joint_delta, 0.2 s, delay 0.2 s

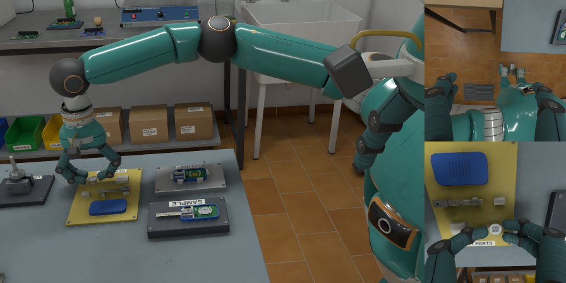R joints 128 52 -105 53 116 -81 22, 674 -246 15, 0 0 -100, 100 3 0, 20, tips 0 -19 130, 12 18 131, -12 18 131. L joints 164 86 -76 114 -38 115 -13, 301 219 310, 0 0 -100, 0 -100 0, 126, tips 0 75 145, 12 -74 147, -12 -74 147. Torso joints 356. Base. Camera 467 421 507, -7 -85 -53, -100 9 -2

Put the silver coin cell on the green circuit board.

R499500500501499501500491t500505500i500495500m500494500 B500500500
